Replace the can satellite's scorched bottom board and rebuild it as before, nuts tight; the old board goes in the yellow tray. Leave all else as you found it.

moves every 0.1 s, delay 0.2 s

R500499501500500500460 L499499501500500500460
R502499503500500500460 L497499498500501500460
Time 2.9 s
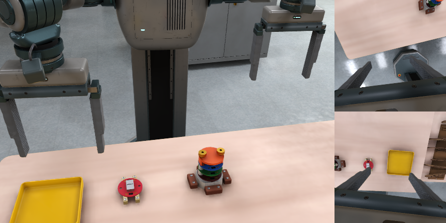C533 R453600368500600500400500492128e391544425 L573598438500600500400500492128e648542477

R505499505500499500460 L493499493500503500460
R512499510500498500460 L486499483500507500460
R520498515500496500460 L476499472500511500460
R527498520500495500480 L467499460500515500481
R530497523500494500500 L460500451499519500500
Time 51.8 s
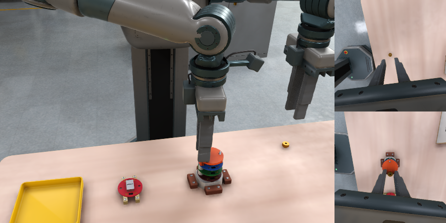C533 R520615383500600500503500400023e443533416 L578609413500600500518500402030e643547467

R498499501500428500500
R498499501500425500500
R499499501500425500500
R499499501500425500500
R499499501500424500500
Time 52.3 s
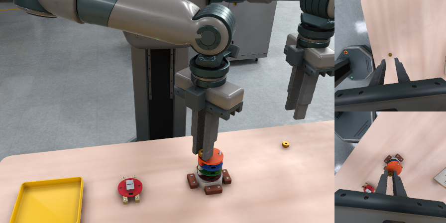C533 R520615383500600500577500436016e442537416 L578609413500600500518500402030e643547467

R499499501500424499500
R499499501500424499500
R499499501500424500500
R499499501500424500500
R499499501500424500500
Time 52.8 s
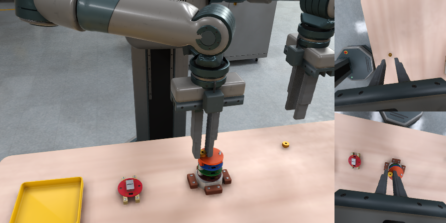C533 R520615383500600500595500531016e441541415 L578609413500600500518500402030e643547467

R499499501500424500500
R499499501500424500500
R499499502500424500500e503505499
R499499502500425500500
R499499502501425500500
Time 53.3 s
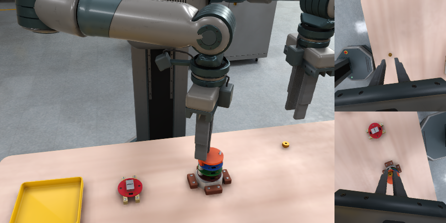C533 R520615383499600500524500597016e441544414 L578609413500600500518500402030e643547467

R499499502501424500500
R500499501501424500500
R500499501500424500500
R499499501500424500500
R499499501500424500500
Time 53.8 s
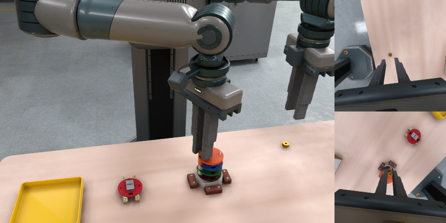C533 R520614383500600500430500572016e441546414 L578609413500600500518500402030e643547467

R499499501500424500500
R499499501500424500500
R499499501500424500500
R499499501500424500500
R499499501500428500500
